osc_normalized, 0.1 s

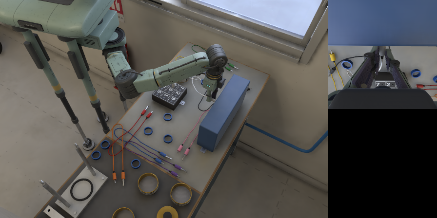R 753 -136 995, 2 -1 -100, -26 -97 0, 12. Base. Camera 808 -895 1963, -20 54 -82, 95 31 -3

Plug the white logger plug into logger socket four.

[0.011, -0.011, -0.001, 0.005, 0.012, 0.015, 1.00, 0.000, 0.000, 0.000]
